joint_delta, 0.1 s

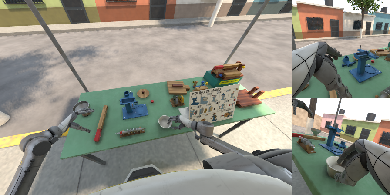R joints -13 52 -33 95 -28 26 78, 418 -271 51, 18 58 -80, 76 44 49, 28, tips 15 28 134, 26 72 136, 7 73 135, -11 44 71. L joints -13 37 1 131 66 -47 14, 479 264 212, 17 -67 -72, -93 13 -34, 104, tips 9 10 133, 25 -112 135, 7 -113 135, -11 -113 131. Torso joints 821. Base. Head -12 49. Camera 129 -16 757, 64 -13 -75, -20 -98 0

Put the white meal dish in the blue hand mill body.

R505484495475501510485500t500500500i500499500m500499500r500500500 L500500500500500500500500t500500500 B500500500 E500500
